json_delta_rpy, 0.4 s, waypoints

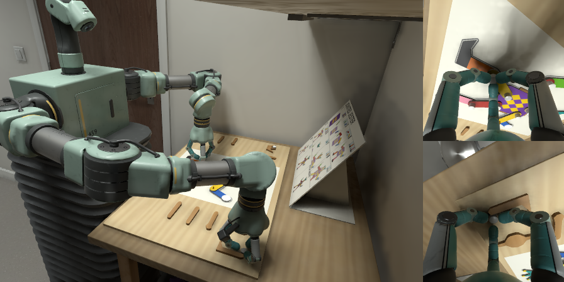R 625 -122 19, -1 0 -100, -61 79 1, 20, tips 0 -19 132, 16 9 132, -15 9 132. L 353 234 27, 0 0 -100, 49 87 0, 10, tips 0 13 132, 12 -7 132, -11 -6 132. Base. Camera 703 -594 547, -31 84 -44, 93 37 4

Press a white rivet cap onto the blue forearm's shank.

{"right": {"position": {"x": -0.1, "y": -0.6, "z": -1.5}, "rotation": {"roll": 0.0, "pitch": -0.1, "yaw": 0.0}, "grip": 0.15, "thumb": {"thumb_x": 0.0, "thumb_y": 0.0, "thumb_z": 1.0}, "index": {"index_x": -0.2, "index_y": 0.3, "index_z": 1.3}, "middle": {"middle_x": -1.0, "middle_y": 1.0, "middle_z": 1.0}}, "left": {"position": {"x": -0.9, "y": 0.7, "z": -12.2}, "grip": 0.00, "thumb": {"thumb_x": 0.0, "thumb_y": -15.7, "thumb_z": -12.9}, "index": {"index_x": -21.8, "index_y": 12.2, "index_z": -19.8}, "middle": {"middle_x": 21.1, "middle_y": 12.0, "middle_z": -20.9}}, "base": {"forward": -0.1, "left": -0.1, "turn_left": 0.0}}
